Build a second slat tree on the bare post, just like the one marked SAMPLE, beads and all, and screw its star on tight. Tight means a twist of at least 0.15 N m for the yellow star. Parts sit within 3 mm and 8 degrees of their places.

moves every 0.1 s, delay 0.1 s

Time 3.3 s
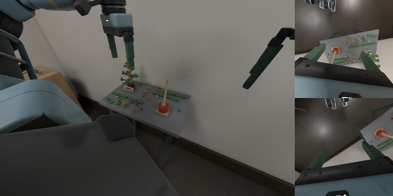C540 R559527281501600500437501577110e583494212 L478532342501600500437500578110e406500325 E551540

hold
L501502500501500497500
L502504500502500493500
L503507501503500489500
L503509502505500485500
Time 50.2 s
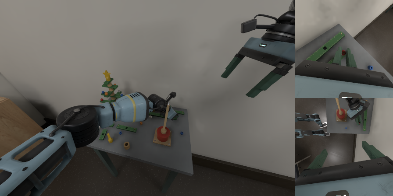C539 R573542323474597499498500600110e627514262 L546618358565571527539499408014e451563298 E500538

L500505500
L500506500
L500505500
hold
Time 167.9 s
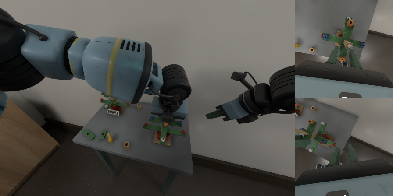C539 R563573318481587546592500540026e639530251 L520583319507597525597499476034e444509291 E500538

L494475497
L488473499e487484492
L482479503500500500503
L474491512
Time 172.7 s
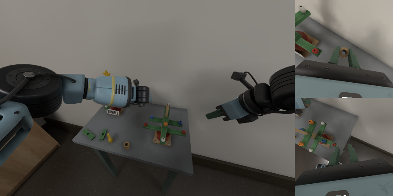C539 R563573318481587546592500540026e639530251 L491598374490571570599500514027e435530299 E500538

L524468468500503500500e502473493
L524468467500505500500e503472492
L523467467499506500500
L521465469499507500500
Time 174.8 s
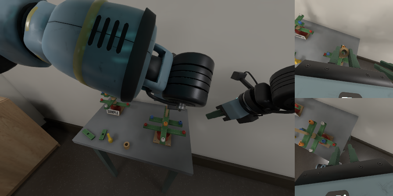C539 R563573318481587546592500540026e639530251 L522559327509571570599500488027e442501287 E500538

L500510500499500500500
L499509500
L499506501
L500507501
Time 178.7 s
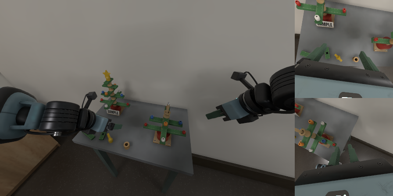C539 R563573318480587546592500540026e639530251 L455594325523581554592500462104e375527267 E500538

L453518505497506502500e475524467
L453519505497506502500e481518470
L455521506497506502500e486515476
L460522505497506502500e489517482
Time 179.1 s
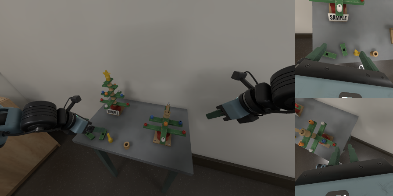C539 R563573318481587546592500540026e639530251 L434602327525584547588500453104e363536252 E500538

L471522503498504502500
L483520502499503501500
L493510502
hold
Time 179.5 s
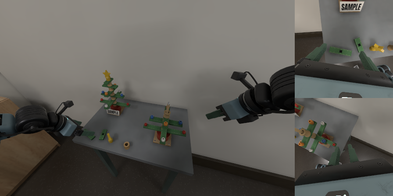C539 R563573318481587546592500540026e639530251 L420612328527586543585500447104e361542247 E500538

hold
L501500499
hold
L500505500
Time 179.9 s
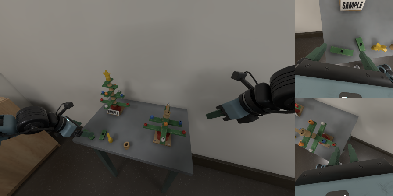C539 R563573318481587546592500540026e639530251 L420613328527586543585500447104e360542247 E500538

L499514500
L498520499
L499519500
L499515500
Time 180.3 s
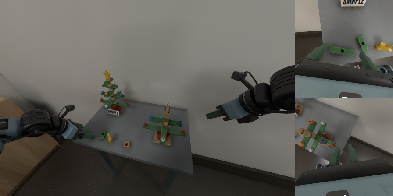C539 R563573318481587546592500540026e639530251 L419618328527587543585500447104e361543248 E500538

L500510500
L500506500
L500502500
hold
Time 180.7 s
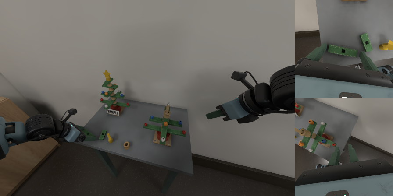C539 R563573318481587546592500540026e639530251 L419623328526587543585500447104e361545249 E500538

hold
L500500500500500500460
L500500500500500500460
L500500500500500500460
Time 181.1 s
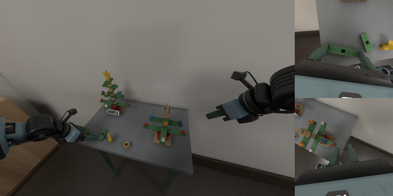C539 R563573318481587546592500540026e639530251 L419623328526586543585500447090e361545249 E500538

L500500500500500500490
L500500500500500500490
L500500500500500500490
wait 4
L506488500
L513476499
L525469499500498500500e505486510
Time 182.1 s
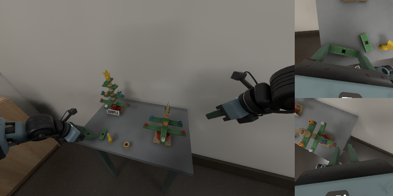C539 R563573318481587546592500540026e639530251 L420621328527586543585500447089e361544249 E500538

L535467500500497500500
L541467500499497501500
L544468499499497500500
L545469500500496500500
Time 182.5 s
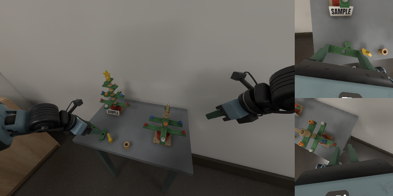C539 R563573318481587546592500540026e639530251 L434607328524587543587500450089e365538256 E500538

L544470500500496500500e524480530
L545470501500496500500e528475530
L545470501500496500500e531476529
L545469501500496500500e533478527
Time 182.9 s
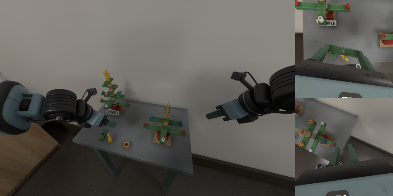C539 R563573318481587546592500540026e639530251 L454593328522587545590500456089e376529269 E500538

L544469502500496500500e538476525
L544470502500496500500e539476522
L544469501501496500500e540476518
L544470500501495500500e543478516
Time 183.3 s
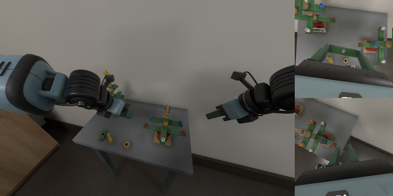C539 R563573318481587546592500540026e639530251 L474579329519587546592500462089e392519281 E500538

L545470499500495500500e543479513
L545470498500496500500e545478509
L545471497500496500500
L546473496500496499500
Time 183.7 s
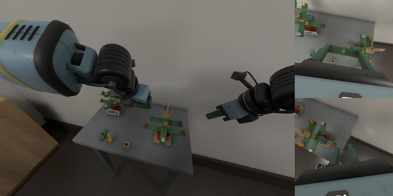C539 R563573318481587546592500540026e639530251 L494566328515587547595501468089e411509286 E500538

L546476495500497499500
L542483495501497500500
L536492496501497500500
L525504498
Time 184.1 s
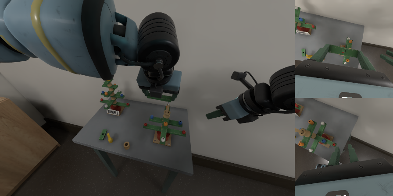C539 R563573318481587546592500540026e639530251 L514556326513587548597500474089e431503288 E500538

L513512499500499500500
L505510500
hold
hold
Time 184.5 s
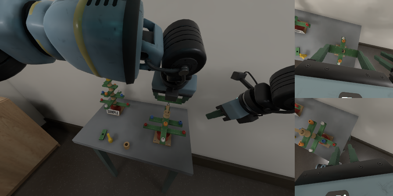C539 R563573318481587546592500540026e639530251 L522558326512587548597500476089e439504289 E500538

hold
L499505500500499500500
L499509499500499499500e500500500
L500511499
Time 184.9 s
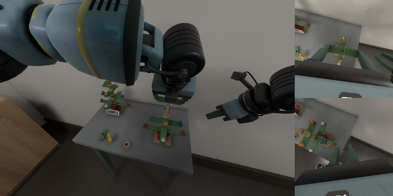C539 R563573318481587546592500540026e639530251 L521560326512587548597500477089e439505289 E500538

L499510500
L500509500
L500506501
L500507500
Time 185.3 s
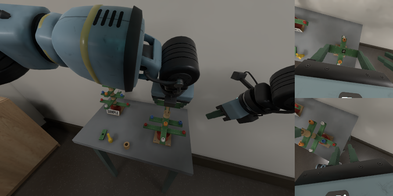C539 R563573318481587546592500540026e639530251 L521564326512587548597499477089e439506290 E500538

L500511500
L500516500
L500520500
L500517500
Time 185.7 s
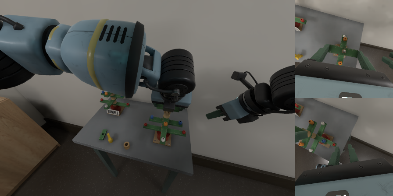C539 R563573318481587546592500540026e639530251 L521570326512587548597499477089e439508291 E500538

L500511500
L500506499
L500502500
L500500500
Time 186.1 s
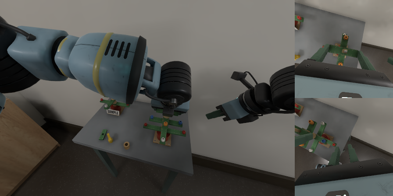C539 R563573318481587546592500540026e639530251 L521574326512587548597500477089e440510292 E500538

hold
L500500500501499500511
hold
L500500500500500500500
hold
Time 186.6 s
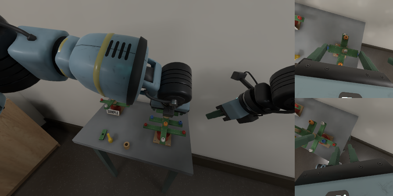C539 R563573318481587546592500540026e639530251 L521574326512586549597500478100e440510292 E500538

hold
hold
L493498496
L485498492500501500490
L476507490500502500500e477497498
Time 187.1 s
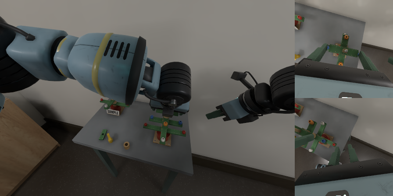C539 R563573318481587546592500540026e639530251 L520574325512586549597500477100e439510292 E500538

L465520491500502501471e470502499
L449528495500501503500e462506499
L450530491499503501479
L457530486499503501500
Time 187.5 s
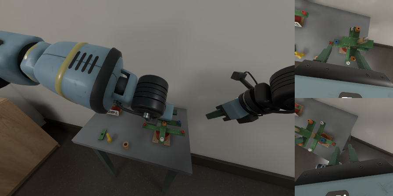C538 R563573318480587546592500540026e639530251 L507580320514586549596499473072e426511291 E500538

L461529485500504501484
L462530489500504501500e463515494
L461533493499503500500e466518493
L465536495499503500500e469522494
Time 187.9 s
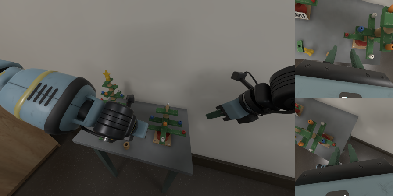C538 R563573318480587546592500540026e639530251 L489594315516586548594500467042e409517289 E500538

L472537497500503500500e476525496
L482532498500502501500e485522499
L491524499e493516501
Re500500500 L497514500500501500500e500509501
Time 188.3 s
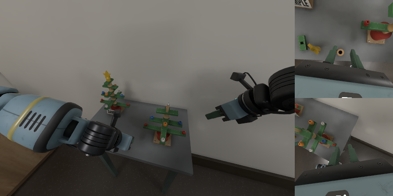C538 R563574318481587546592500540026e639530251 L477610314518586547593500463042e398528288 E500538

Le499502500
hold
hold
hold
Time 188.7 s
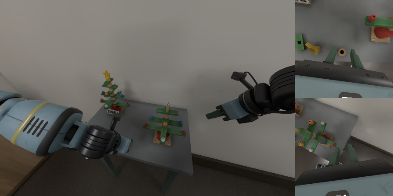C539 R563573318481587546592500540026e639530251 L476613313519587547593500462042e398530288 E500538

hold
hold
L500499500
hold
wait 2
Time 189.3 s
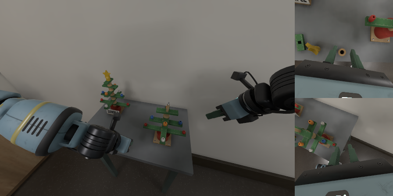C539 R563573318481587546592500540026e639530251 L476612313519586547593500463042e397530288 E500538

L500510500
L499519500
L499520500
L499518500e505510504
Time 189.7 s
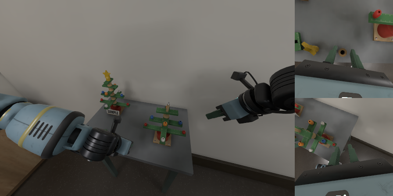C539 R563573318481587546592500540026e639530251 L476618313519587547593500463042e398533289 E500538

Re500499500 L500513500e505507504
L501507500
L500503500
hold
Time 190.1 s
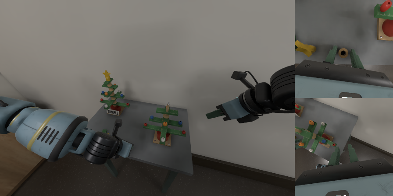C539 R563573318481587546592500540026e639529251 L476623314518586547593500463042e399537290 E500538

hold
L500500500500500500460
L500500500500500500460
L500500500500500500461
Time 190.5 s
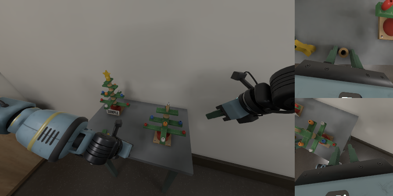C539 R563573318481587546592500540026e639529251 L476623313519586547593500463027e399537290 E500538

hold
hold
hold
L502488501
L505475503
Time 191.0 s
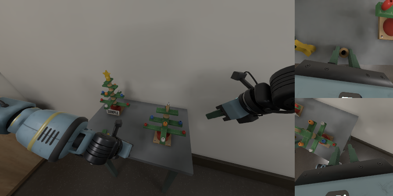C539 R563573318481587546592500540026e639529251 L476622313518587547593500463027e399537290 E500538

L512465506e509473499
L519460509e514467500
L523457512
L524457512
